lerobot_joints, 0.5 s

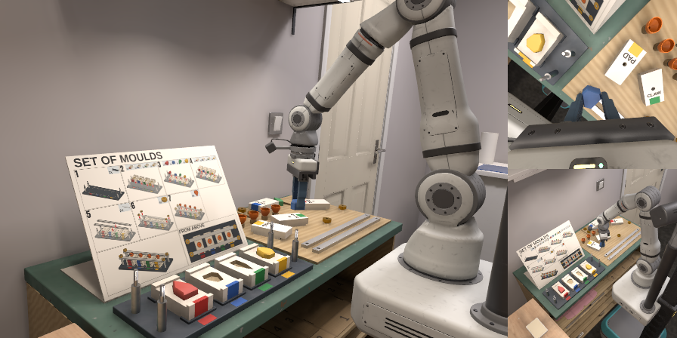R joints -1 9 131 0 39 -51, 426 8 1018, 0 0 -100, 79 -61 0, 33. Torso joints 545. Base. Camera -123 848 1286, 64 -75 -18, -75 -66 6
{"j1.pos": -1.4, "j2.pos": 9.2, "j3.pos": 131.4, "j4.pos": -0.4, "j5.pos": 39.3, "j6.pos": -50.5, "grip.pos": 30, "t1.pos": 544.7, "forward.pos": 0.0, "left.pos": 0.0, "turn_left.pos": 0.0}

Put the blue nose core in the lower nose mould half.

{"j1.pos": -24.2, "j2.pos": 12.3, "j3.pos": 128.0, "j4.pos": 0.6, "j5.pos": 39.7, "j6.pos": -15.7, "grip.pos": 27, "t1.pos": 544.7, "forward.pos": -0.1, "left.pos": 0.0, "turn_left.pos": 0.0}
